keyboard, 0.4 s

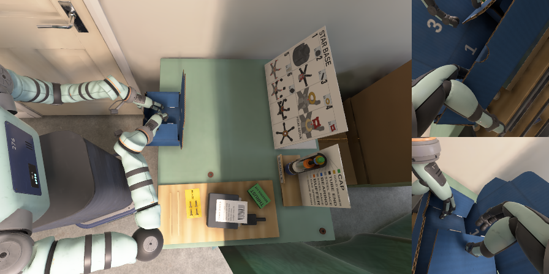R -125 830 286, 15 96 23, 54 -27 80, 35, tips 12 16 104, 18 63 105, 4 63 105. L -182 920 387, 12 99 10, -98 11 14, 81, tips 13 10 103, 18 -81 106, 3 -90 106. Base. Camera 930, 6 96 27, 100 -7 0

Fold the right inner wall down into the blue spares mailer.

R> f1 x2 thumb 1 -1 0 L> x1 index -1 2 0 middle 0 1 0
